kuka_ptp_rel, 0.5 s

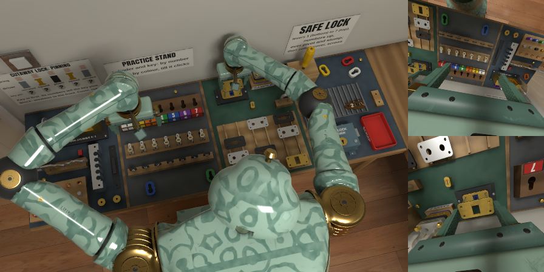R joints 87 16 -86 58 113 -104 74, 606 -134 88, 0 -1 -100, -1 100 -1, 75. L joints 136 46 -112 114 149 -103 95, 418 202 301, 0 -1 -100, 0 100 -1, 110. Torso joints 323. Base. Camera -12 98 1258, 35 -7 -93, -21 -98 0

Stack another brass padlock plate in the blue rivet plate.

R: PTP_REL {A1 -3.72, A2 -1.37, A3 -0.06, A4 -3.12, A5 -4.30, A6 4.36, A7 -3.38}
R: GRIP(66.3)
